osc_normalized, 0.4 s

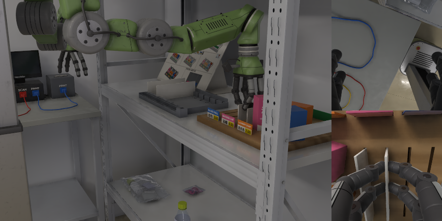R 577 -256 62, 0 -6 -100, -1 100 -6, 0, tips 18 -6 146, 18 7 146, -18 7 146, -18 -6 146. L 239 525 81, 0 0 -100, 31 -95 0, 126, tips 18 74 147, 18 -74 147, -18 -74 147, -18 74 147. Base. Camera -166 -1137 359, 45 85 -27, 89 -46 -1

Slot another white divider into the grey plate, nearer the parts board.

[-0.031, 0.095, 0.155, 0.009, 0.005, 0.000, 1.00, 0.000, 0.007, -0.002, 0.000, -0.008, -0.012, 0.000, -0.009, -0.014, 0.000, 0.010, -0.010, 0.000, 0.000, 0.000, 0.000, 0.000, 0.000, -1.00, 0.000, 0.000, 0.000, 0.000, 0.000, 0.000, 0.000, 0.000, 0.000, 0.000, 0.000, 0.000, 0.000, 0.000, 0.000]
